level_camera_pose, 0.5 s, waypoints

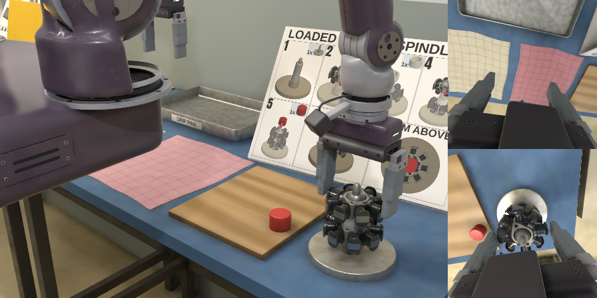R 185 362 684, -1 100 -1, 72 0 -69, 94. L -137 245 1174, 0 100 0, 73 0 -68, 94. Base. Camera 466, -1 38 92, 100 2 0
R546590421499600499572500431094 L466561543500600500573500432094 B500500500

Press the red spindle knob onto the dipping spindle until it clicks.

R546584421499600500572500431091
